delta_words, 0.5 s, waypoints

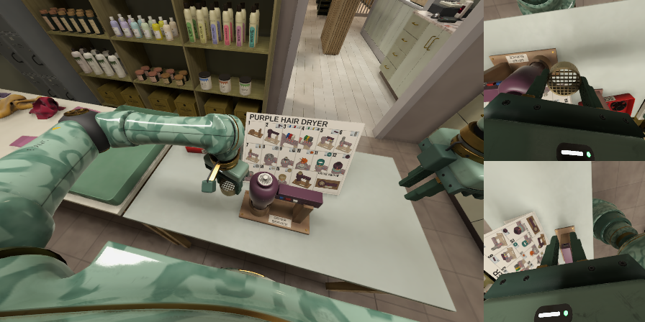R 360 307 164, -1 100 -1, -22 -1 -97, 22. L -39 432 245, 1 100 0, -83 0 55, 57. Base. Head 12 52. Camera 642, 0 79 61, 100 0 0

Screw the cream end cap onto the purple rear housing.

R near 1 tipaway 0 L right 60 up 80 away 10 ccw 47 close 10 E499500
